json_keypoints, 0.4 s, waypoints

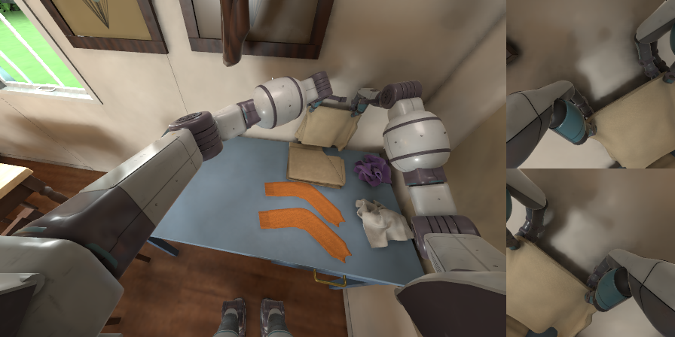R 812 -483 1067, 27 -3 -96, 96 -11 27, 0, tips 22 51 152, 30 71 155, 6 68 153. L 849 -286 1070, 28 -6 -96, -93 24 -28, 1, tips 23 -50 151, 29 -72 154, 6 -72 154. Base. Head 0 52. Camera 101 0 1541, 62 0 -79, 0 -100 0
{"right": {"points": [780.0, -479.9, 1182.7, 802.3, -482.1, 1064.4, 821.5, -484.2, 1069.8], "thumb": [22.4, 51.1, 151.9], "index": [30.4, 71.1, 154.8], "middle": [5.5, 67.8, 152.6]}, "left": {"points": [815.8, -279.0, 1185.6, 839.1, -283.7, 1067.5, 858.9, -288.7, 1073.5], "thumb": [23.0, -49.9, 151.4], "index": [29.4, -71.5, 154.1], "middle": [5.7, -71.7, 153.7]}, "base": [0.0, 0.0, 0.000], "head": [0.001, 0.909]}

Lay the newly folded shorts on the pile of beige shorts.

{"right": {"points": [778.9, -477.5, 1161.2, 802.5, -479.6, 1043.2, 821.6, -481.7, 1048.7], "thumb": [24.3, 74.5, 142.0], "index": [29.2, 51.3, 146.7], "middle": [6.0, 62.4, 150.0]}, "left": {"points": [815.9, -275.2, 1162.7, 840.6, -280.3, 1045.0, 859.2, -285.0, 1050.8], "thumb": [24.3, -71.5, 142.4], "index": [29.2, -55.0, 147.7], "middle": [6.7, -63.7, 150.7]}, "base": [0.1, 0.2, 0.000], "head": [0.003, 0.909]}
